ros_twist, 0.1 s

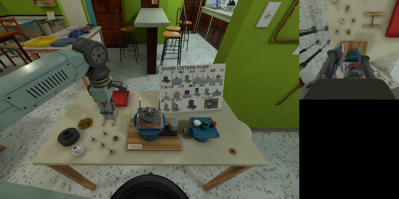R 559 162 224, 0 0 -100, 100 0 0, 40. Base. Head 0 43. Camera 239 0 592, 73 0 -68, 0 -100 0

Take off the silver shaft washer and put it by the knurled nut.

twist: {linear: {x: 0.044, y: -0.251, z: 0.111}, angular: {x: 0.00, y: 0.00, z: 0.00}}
gripper: {position: 0.033}
cmd_vel: {linear: {x: 0.000, y: 0.000}, angular: {z: 0.00}}
head: {pan: 0.00, tilt: 0.00}
